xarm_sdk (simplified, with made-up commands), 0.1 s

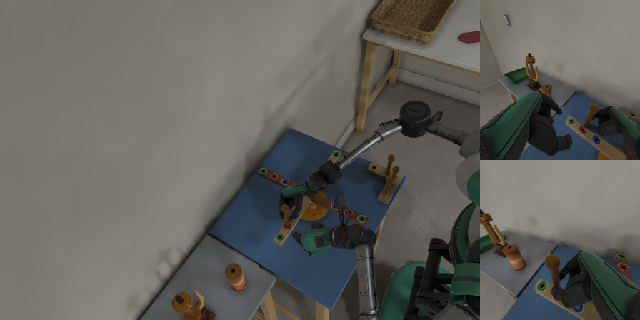R 625 80 146, 0 64 -77, 100 -1 -1, 4, tips 15 33 125, 16 59 126, 7 45 64, -10 41 57, -22 42 52. L 534 146 233, 45 -45 -77, -71 -71 0, 28, tips 16 -17 125, 16 -77 126, 7 -43 74, -10 -40 66, -21 -39 59. Base. Camera 314 674 1401, 36 -48 -80, -89 -43 -15
right.set_servo_cartesian([625.0, 80.0, 145.9, -179.5, -39.6, 89.0])
right.set_gripper_position(34)
right.move_thumb(15.0, 33.0, 124.7)
right.move_index(15.6, 58.6, 126.2)
right.move_middle(6.6, 44.9, 64.0)
right.move_ring(-10.3, 41.3, 57.5)
right.move_little(-21.6, 41.6, 51.9)
left.set_servo_cartesian([534.2, 145.8, 232.8, 179.9, -40.0, -44.9])
left.set_gripper_position(246)
left.move_thumb(15.5, -17.3, 124.5)
left.move_index(15.6, -76.7, 125.9)
left.move_middle(6.5, -43.5, 73.9)
left.move_ring(-9.7, -40.2, 65.8)
left.move_little(-21.4, -38.8, 59.4)
base.move(0.0, 0.0, 0.0)

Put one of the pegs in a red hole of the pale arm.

right.set_servo_cartesian([625.0, 79.9, 144.6, -179.8, -39.8, 89.3])
right.set_gripper_position(0)
right.move_thumb(15.9, 42.0, 122.4)
right.move_index(16.9, 49.5, 123.6)
right.move_middle(6.6, 45.0, 64.0)
right.move_ring(-10.5, 41.5, 57.4)
right.move_little(-21.1, 41.2, 52.2)
left.set_servo_cartesian([534.3, 146.0, 232.8, 179.9, -40.0, -44.8])
left.set_gripper_position(247)
left.move_thumb(15.6, -17.3, 124.5)
left.move_index(15.6, -77.0, 125.9)
left.move_middle(5.7, -43.6, 73.4)
left.move_ring(-9.8, -40.2, 65.1)
left.move_little(-21.2, -38.8, 59.5)
base.move(0.0, 0.1, 0.0)
